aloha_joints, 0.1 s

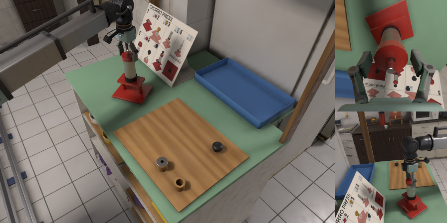R joints -16 96 181 182 0 -96 1, 837 228 215, 0 0 -100, -27 96 0, 73. Torso joints 664. Base. Camera 415 -660 833, 41 58 -71, 81 -58 0
[-0.281, 1.679, 0.181, 0.182, 0.004, -1.676, 0.013, 0.76, 0.664, 0.000, 0.000, 0.000]

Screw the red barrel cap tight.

[-0.282, 1.679, 0.181, 0.182, 0.001, -1.671, -0.597, 0.76, 0.664, 0.000, 0.000, 0.000]
